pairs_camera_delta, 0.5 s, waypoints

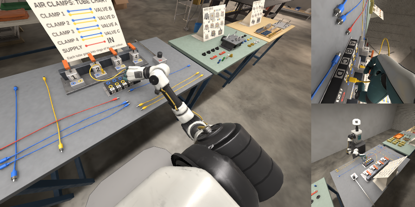R -157 -167 626, -49 -30 82, -86 28 -42, 13, tips 18 27 107, 17 67 107, 6 43 74, -10 40 66, -21 39 60. Base. Camera 504, 6 -58 -82

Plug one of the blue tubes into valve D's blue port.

position x=+57 y=-19 z=-18 rotation rx=-30.1 ry=+8.7 rz=+0.8 grip=+1 thumb thumb_x=+0 thumb_y=+0 thumb_z=+0 index index_x=+0 index_y=+0 index_z=+0 middle middle_x=+0 middle_y=+1 middle_z=-1 ring ring_x=+0 ring_y=+0 ring_z=+0 little little_x=+0 little_y=+0 little_z=+0 | base forward=+0 left=+0 turn_left=+0.0
